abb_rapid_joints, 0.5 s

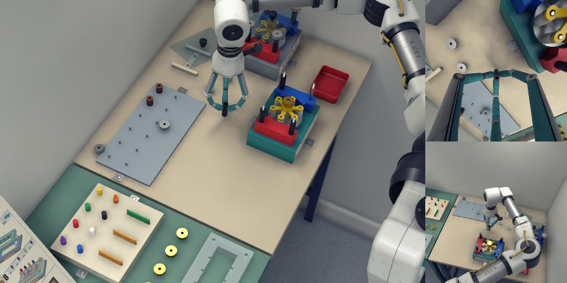R joints 111 51 -108 87 -80 84 95, 588 -256 46, 0 0 -100, -50 87 0, 10, tips 0 -11 198, 11 6 199, -9 5 199. Torso joints 281. Base. Camera 48 793 1439, 29 -53 -80, -85 -52 4
MoveAbsJ [110.5,50.7,-107.9,86.9,-80.5,84.2,94.5], vmax, fine, tool0;
g_MoveTo 9.7;
Set_thumb [0.0,-10.7,198.5];
Set_index [11.1,6.3,198.6];
Set_middle [-9.1,5.0,198.8];
Set_torso [280.6];
Set_base [0.0,0.0,0.0];

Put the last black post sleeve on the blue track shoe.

MoveAbsJ [121.2,65.6,-105.5,101.7,-78.4,95.7,96.8], vmax, fine, tool0;
g_MoveTo 0.0;
Set_thumb [0.0,0.4,194.6];
Set_index [-6.0,-3.6,191.4];
Set_middle [6.9,-3.4,191.6];
Set_torso [283.5];
Set_base [0.0,0.1,0.0];
